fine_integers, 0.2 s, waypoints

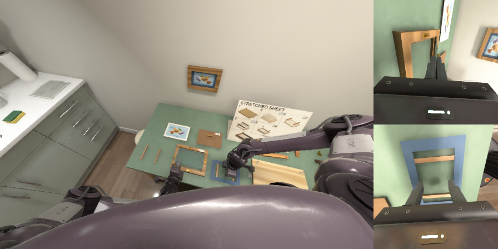R 283 -287 45, 0 -1 -100, -92 40 0, 54. L 376 -10 72, 84 -34 -42, 38 -17 91, 1. Base. Camera 125 -14 826, 56 -10 -82, -17 -99 0
28342,-28699,4524,17158,-26276,76,5396,37600,-1020,7186,17381,11541,7496,93,0,0,0

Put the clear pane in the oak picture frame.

28351,-28708,4524,17158,-26276,76,5396,37649,-999,7057,17409,11599,7446,2593,-1,4,-2
